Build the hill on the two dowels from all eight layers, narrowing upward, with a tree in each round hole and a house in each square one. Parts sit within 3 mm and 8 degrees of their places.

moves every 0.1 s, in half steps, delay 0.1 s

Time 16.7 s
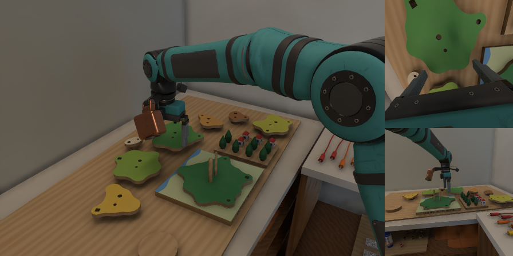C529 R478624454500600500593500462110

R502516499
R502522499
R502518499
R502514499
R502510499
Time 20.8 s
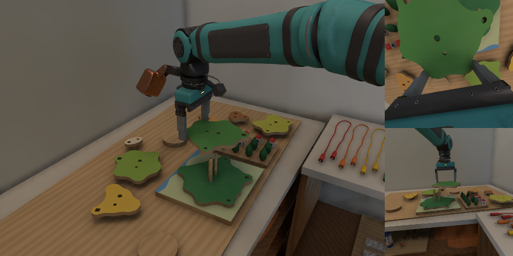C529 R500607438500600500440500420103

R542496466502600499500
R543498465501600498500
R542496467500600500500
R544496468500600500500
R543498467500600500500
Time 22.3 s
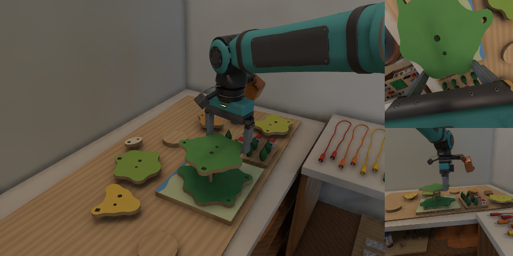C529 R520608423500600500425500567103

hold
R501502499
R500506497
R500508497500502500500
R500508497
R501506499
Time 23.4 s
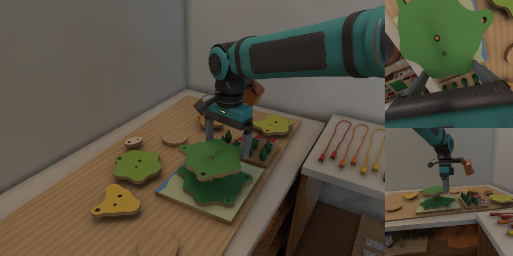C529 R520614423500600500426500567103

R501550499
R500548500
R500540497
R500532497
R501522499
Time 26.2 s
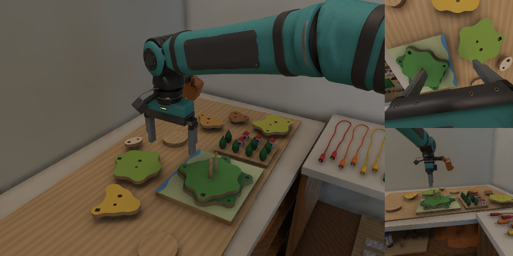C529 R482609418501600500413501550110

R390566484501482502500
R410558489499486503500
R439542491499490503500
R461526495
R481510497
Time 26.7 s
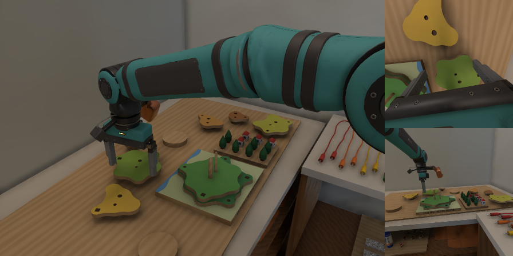C529 R458623415500600500408500538110

R493502499
R500498500500498500500
R502498499
hold
R504500500
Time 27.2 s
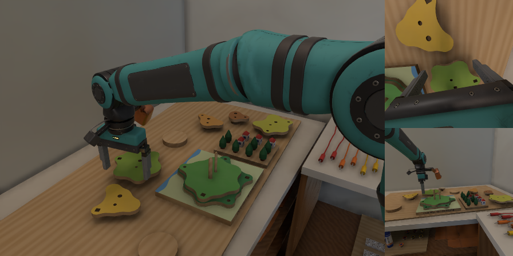C529 R455624415500600500407500537110

R504506500
R504514500
R503520501
R503518501
R503514501
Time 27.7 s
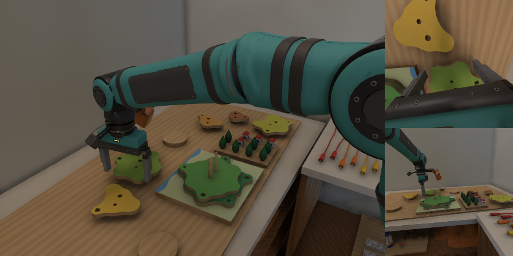C529 R456627415500600500407500537110

R502508499501502502500
hold
hold
hold
R504498498500500500460
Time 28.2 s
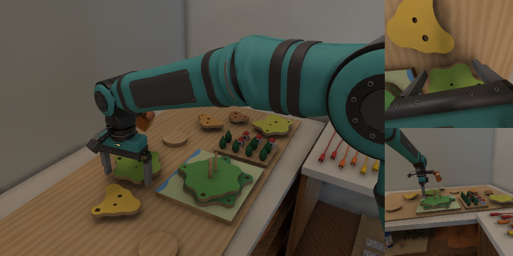C529 R456629415499600500407500538110

R504498498500500500460
R502498499500500500460
R502498499500500500490
R502498499500500500490
R502498499500500500490
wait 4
R502488499
R502474499500498500500
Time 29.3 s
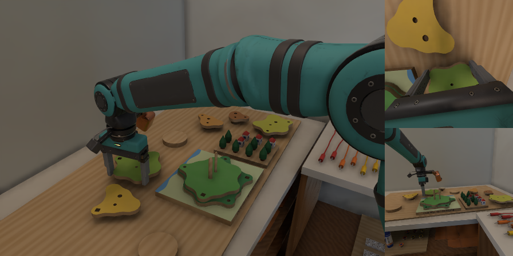C529 R456629415500600500407500538094

R506448500500494500500
R513424501500486500500
R525406503500472500500
R537404503500458500500
R552418504502438499500
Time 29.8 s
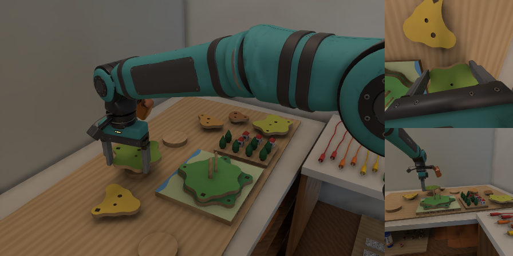C529 R458616416500600500404500527094

R565440507500424500500
R574466507500412500500
R578484511500406500500
R579496509500404500500
R580496509502402501500
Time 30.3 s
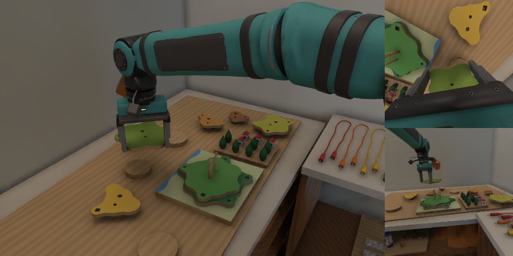C529 R472607417500600500406500467094

R582498508500404500500
R581496506500402500500
R580496508500402500500
R580498510500402500500
R581496508500402500500
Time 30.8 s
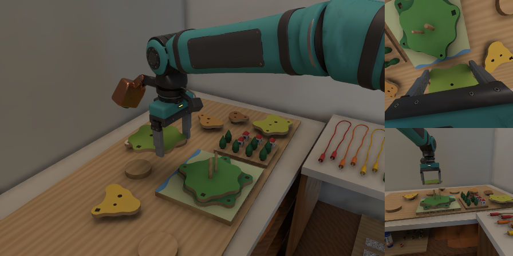C529 R490606419500600500454500411094

R580498509500402500500
R581496508500402500500
R579498508500402500500
R578498508500406498500
R574498507500410498500
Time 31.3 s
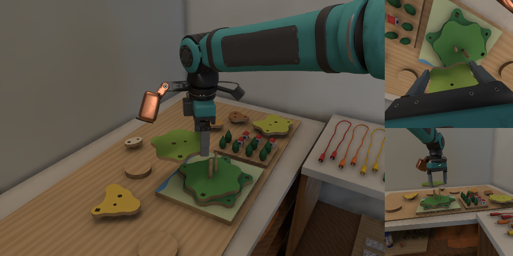C529 R507607421499600500527500404094

R564498506501422498500
R552498504500434500500
R537502503500454500500
R524508502498470499500
hold
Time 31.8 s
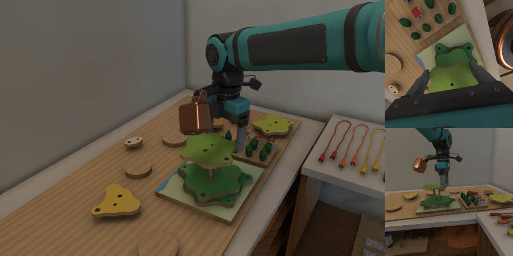C529 R519607423499600500571501430094

R506504500500494500500
R501498499
hold
R500496497500500500500
hold
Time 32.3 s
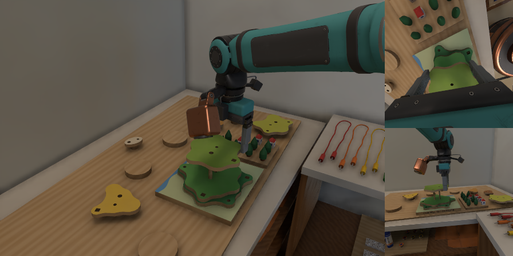C529 R520608423500600500574500433094

R500502500
R500506500500498500500
R500508500
R500508497
R500508497
R500510497
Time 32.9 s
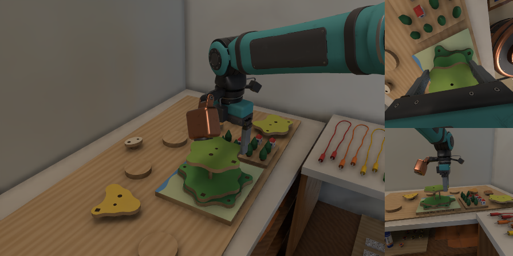C529 R520610423500600500575500434094

R501516499
R501526499
R501538499
R500546497
R500544497
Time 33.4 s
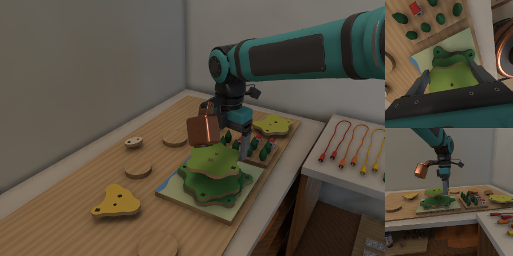C529 R520616423500600500575500434094

R500538497
R501528499
R501522499
R501514499
R501508499
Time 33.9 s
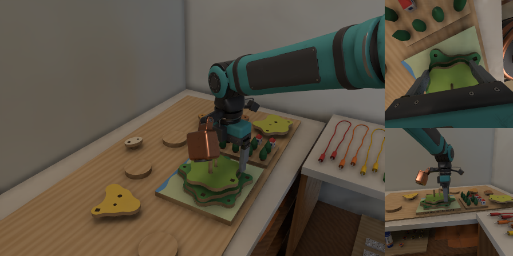C529 R520624423500600500575500434094

hold
hold
R500500500500500500511
hold
hold
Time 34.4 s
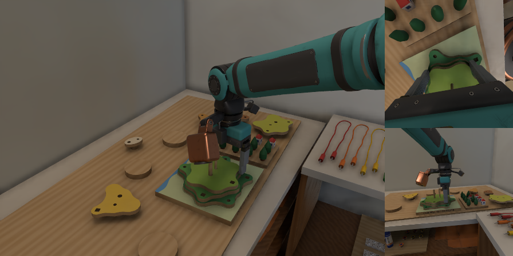C529 R520624423500600500575500433105

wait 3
R500490497
R501478499
R504460504500502500500
R512448513500504500500
R522456531500508500500
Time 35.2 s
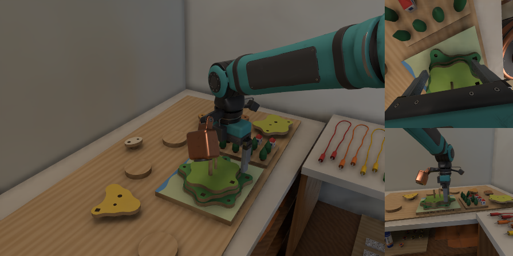C529 R520620423500600500574500433105

R534470550500512500500
R548486575500518500500
R560494595500522500496
R571496610501526499500
R576498618501528499500
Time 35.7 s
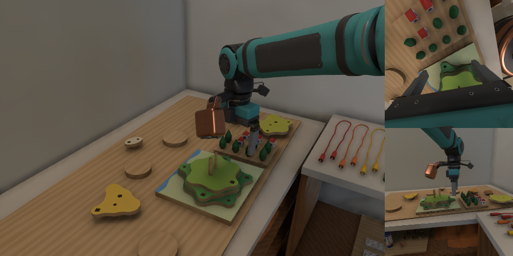C529 R528615435500600499567500426105

R579498623501528498500
R580500622501528498500
R578508619503528500500
R572518613503526499500
R562532596503522499500
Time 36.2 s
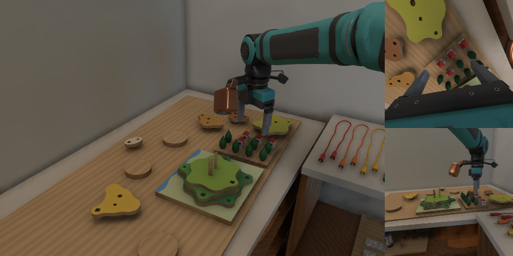C529 R547616465500600499548500412101

R549540578501518498500
R534536552501514498500
R522524534
R513510516502504501500
hold
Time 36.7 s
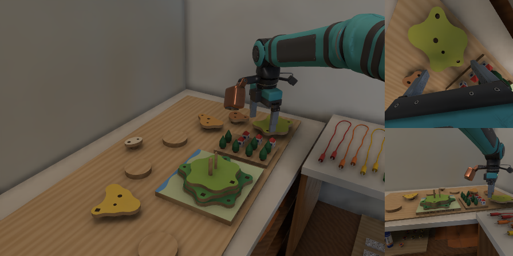C529 R556624479500600499538499407101

hold
hold
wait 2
R497496497
hold
R497496497
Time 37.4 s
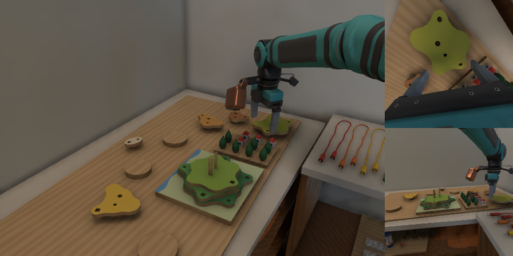C529 R556624480500600500537500407101

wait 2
R499506497
R501514498
R501520498
R501518498
R499514497
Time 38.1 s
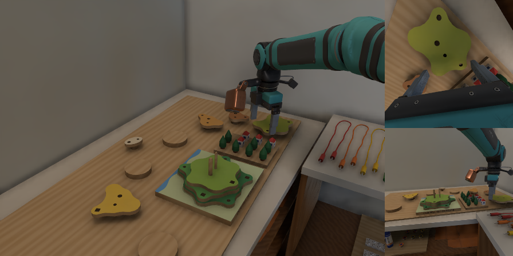C529 R556627480500600500537500407101

R499508497
hold
R501500498
R501498498500500500460
R501498498500500500460
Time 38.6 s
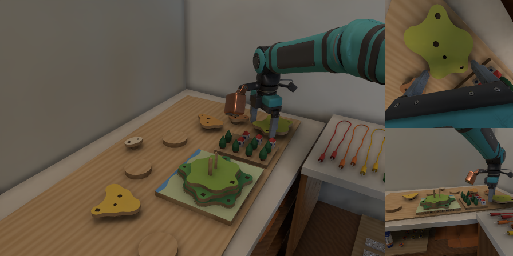C529 R556629480500600500537500407101

R499496497500500500460
R499496497500500500490
R499496497501500498490
R499496497501500498490
hold
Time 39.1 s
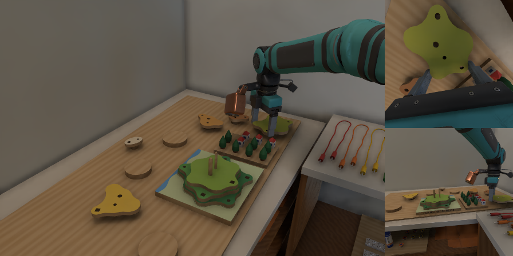C529 R556629480500600500537500407085

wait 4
R501486498
R501474498
R498448495500506500500
R494426489500514500500
R485406477500528500500
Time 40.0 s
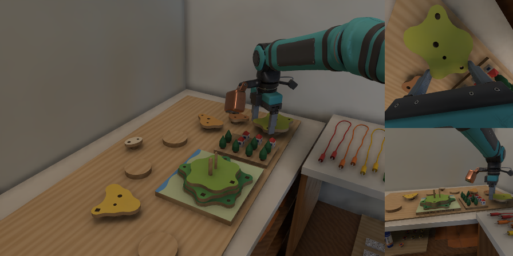C529 R556626480500600500537500407085

R478404466502542501500
R471418453502562501500
R465440440500576500500
R457466431500588500500
R453484427500592500500
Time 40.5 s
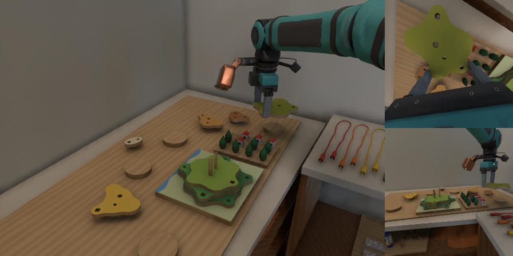C529 R550607471500600500495500400085

R453494427500596500500
R455496425501598502500
R455496426501598502500
R453496426501598502500
R454498426500598500500
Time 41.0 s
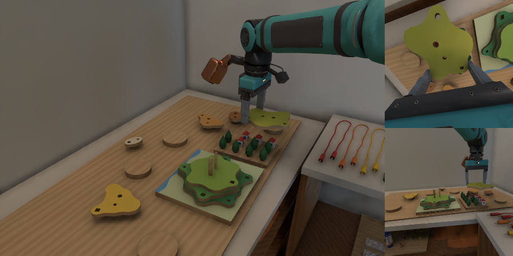C529 R541606457500600500435500424085

R453498425500598500500
R454496426500598500500
R454496426500598500500
R454498426500598500500
R454498427500598500500
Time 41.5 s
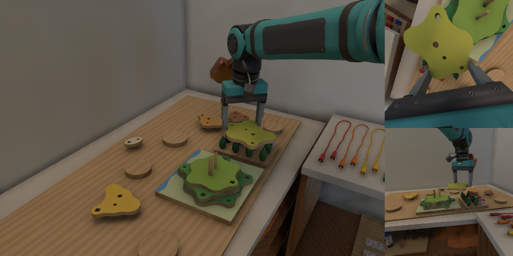C529 R530606439500600500400500497085

R455498428498596500500
R458496431498590500500
R464498441498578501500
R471498452500564500500
R479502466500546500500
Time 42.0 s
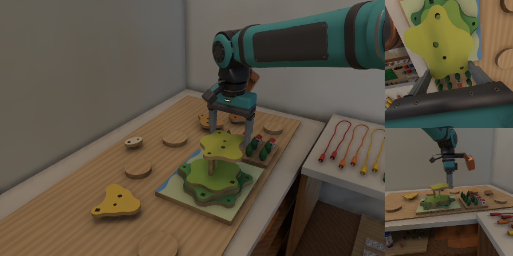C529 R522606426500600500417500556085

R486508477500530500500
R493508487
R498504493500506500500
R500498497
hold
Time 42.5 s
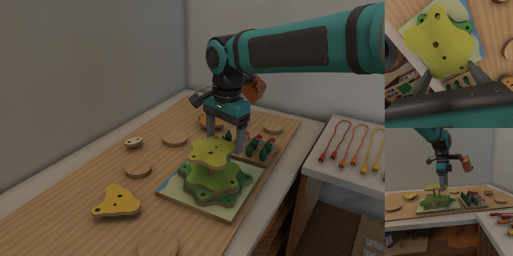C529 R518608421500600500432500574085

hold
hold
hold
R501498499
R503498500
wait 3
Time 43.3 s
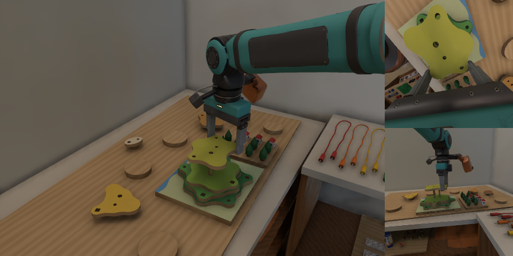C529 R519608421500600500433500574085

R501502499
R501506499499502501500
R501508499
R501508499
R501506499
R501508499
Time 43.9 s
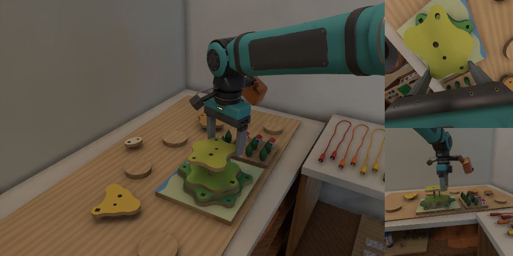C529 R519610421499600500433500575085

R501516499
R500526497
R500538497
R500542497
R501538499
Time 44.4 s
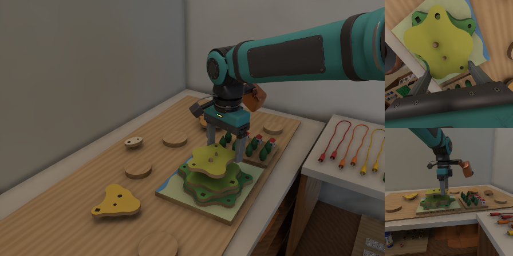C529 R519615421500600500433500575085

R501530499
R501520499
R501514499
R501506499
hold
